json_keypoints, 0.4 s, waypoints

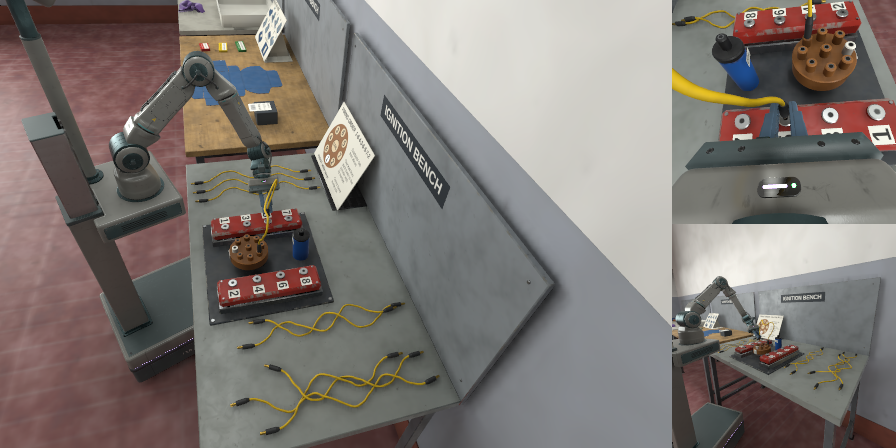R 409 -331 132, -27 -71 -65, -94 35 0, 14. Base. Camera -128 -1338 1210, 47 53 -71, 80 -59 9
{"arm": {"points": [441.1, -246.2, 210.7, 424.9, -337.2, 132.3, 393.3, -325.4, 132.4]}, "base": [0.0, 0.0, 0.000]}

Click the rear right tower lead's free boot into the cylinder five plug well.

{"arm": {"points": [441.6, -246.9, 192.6, 419.2, -335.6, 114.3, 400.0, -328.5, 114.4]}}
